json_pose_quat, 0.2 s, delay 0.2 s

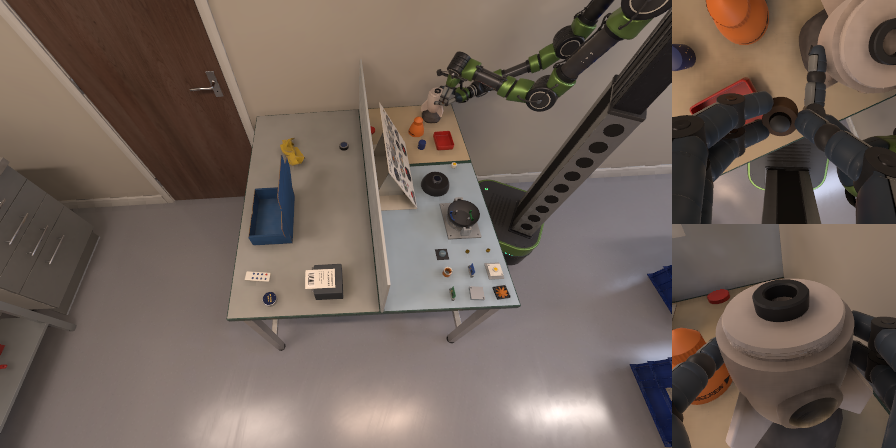R 603 -4 933, 94 23 -26, 23 -97 0, 79, tips 0 -47 145, 12 49 146, -12 50 146. L 554 74 996, 14 -2 -99, -4 -100 1, 16, tips 0 16 145, 12 -16 146, -12 -17 147. Base. Camera 351 1461 2003, 29 -44 -85, -88 -47 -5
{"right": {"position": [0.603, -0.004, 0.933], "rotation": [0.072, -0.788, -0.093, -0.605], "gripper": 0.079, "thumb": [0.000, -0.047, 0.145], "index": [0.012, 0.049, 0.146], "middle": [-0.012, 0.050, 0.146]}, "left": {"position": [0.554, 0.074, 0.996], "rotation": [0.007, 0.997, -0.018, 0.069], "gripper": 0.016, "thumb": [0.000, 0.016, 0.145], "index": [0.012, -0.016, 0.146], "middle": [-0.012, -0.017, 0.147]}, "base": [0.000, 0.000, 0.000]}

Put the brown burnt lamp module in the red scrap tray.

{"right": {"rotation": [0.071, -0.788, -0.094, -0.605], "gripper": 0.064, "thumb": [0.000, -0.019, 0.141], "index": [0.012, 0.025, 0.144], "middle": [-0.012, 0.029, 0.144]}, "left": {"position": [0.503, 0.144, 0.930], "rotation": [0.010, 0.988, -0.060, 0.144], "gripper": 0.001, "thumb": [0.000, 0.001, 0.138], "index": [0.012, -0.003, 0.141], "middle": [-0.012, -0.002, 0.142]}}
